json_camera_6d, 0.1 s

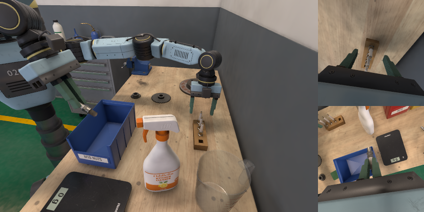R -211 -10 413, 40 82 41, -29 54 -79, 9. L 180 22 668, -4 90 43, 99 9 -11, 74. Camera 489, 0 -82 -57
{"right": {"position": [-0.211, -0.010, 0.413], "rotation": [0.868, -0.195, -0.457, -0.293, 0.543, -0.787], "gripper": 0.009}, "left": {"position": [0.180, 0.022, 0.668], "rotation": [0.139, -0.421, 0.897, 0.990, 0.093, -0.110], "gripper": 0.074}}

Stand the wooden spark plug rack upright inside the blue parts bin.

{"right": {"position": [-0.211, -0.010, 0.413], "rotation": [0.868, -0.195, -0.457, -0.292, 0.544, -0.787], "gripper": 0.000}, "left": {"position": [0.178, 0.053, 0.681], "rotation": [0.140, -0.425, 0.894, 0.990, 0.083, -0.116], "gripper": 0.074}}
